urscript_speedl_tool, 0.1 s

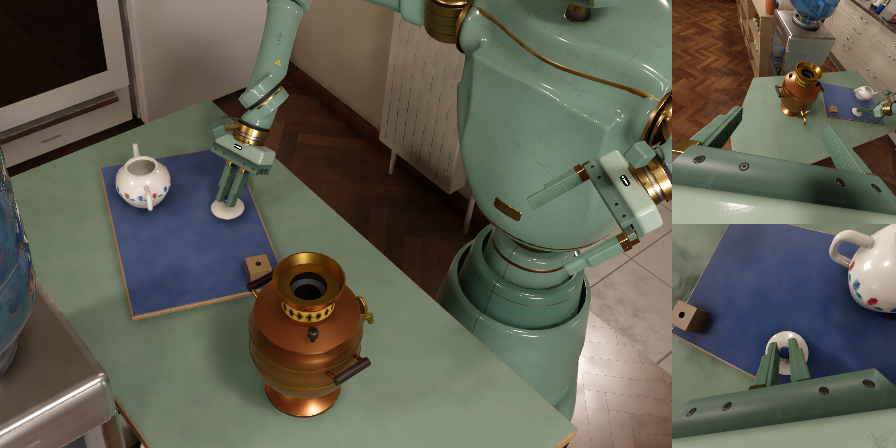R -146 1102 1188, -32 84 -44, -81 0 59, 14. L 332 758 779, -81 57 -17, -22 -2 98, 110. Base. Camera 1147, 4 70 71, 100 -6 0

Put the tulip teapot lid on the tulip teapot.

speedl(in_tool([0.045, 0.016, -0.062, 0.00, 0.00, 0.00]), a=5) # right
rq_move(255) # right
speedl(in_tool([0.000, 0.000, 0.000, 0.00, 0.00, 0.00]), a=5) # left
rq_move(0) # left
set_base([0.000, 0.000, 0.00])
